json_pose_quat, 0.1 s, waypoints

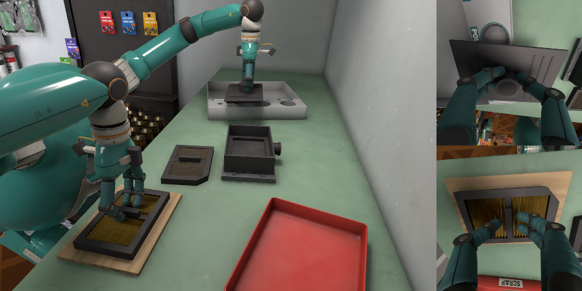R 346 -260 41, 0 0 -100, 6 100 0, 25, tips 0 -21 145, 12 21 146, -12 21 146. L 527 310 120, 1 0 -100, 9 -100 0, 23, tips 0 20 145, 12 -15 146, -12 -25 147. Base. Camera 587 -649 402, -14 87 -47, 99 17 1
{"right": {"position": [0.346, -0.260, 0.041], "rotation": [0.002, 0.029, 1.000, -0.002], "gripper": 0.025, "thumb": [0.000, -0.021, 0.145], "index": [0.012, 0.021, 0.146], "middle": [-0.012, 0.021, 0.146]}, "left": {"position": [0.527, 0.310, 0.120], "rotation": [0.002, 0.999, 0.044, 0.003], "gripper": 0.023, "thumb": [0.000, 0.020, 0.145], "index": [0.012, -0.015, 0.146], "middle": [-0.012, -0.025, 0.147]}, "base": [0.000, 0.000, 0.000]}

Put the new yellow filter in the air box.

{"right": {"position": [0.346, -0.260, 0.040], "rotation": [0.002, 0.023, 1.000, -0.002], "gripper": 0.016, "thumb": [0.000, -0.016, 0.145], "index": [0.012, 0.017, 0.146], "middle": [-0.012, 0.016, 0.146]}, "left": {"position": [0.527, 0.309, 0.120], "gripper": 0.008, "thumb": [0.000, 0.004, 0.139], "middle": [-0.012, -0.001, 0.137]}}
